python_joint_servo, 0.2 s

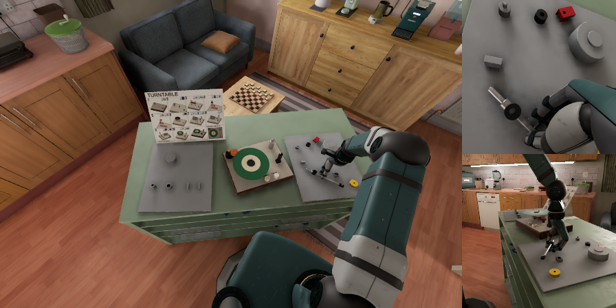R joints -3 68 78 31 0, 594 41 36, -56 -3 -83, 83 4 -56, 4, tips 15 38 124, 24 57 125, 7 56 126. Torso joints 806. Base. Head 32 58. Camera -1 210 903, 45 28 -85, 53 -85 0
arm.servo_j([-0.048, 1.178, 1.369, 0.547, 0.003])
arm.gripper.move(0.004)
arm.move_thumb(0.015, 0.038, 0.124)
arm.move_index(0.024, 0.057, 0.125)
arm.move_middle(0.007, 0.056, 0.126)
torso.move(0.806)
base.move(0.000, 0.000, 0.000)
head.move(0.558, 1.012)

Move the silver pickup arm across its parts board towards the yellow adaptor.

arm.servo_j([-0.048, 1.144, 1.477, 0.372, 0.002])
arm.gripper.move(0.000)
arm.move_thumb(0.014, 0.044, 0.122)
arm.move_index(0.023, 0.054, 0.125)
arm.move_middle(0.007, 0.052, 0.124)
head.move(0.561, 1.012)
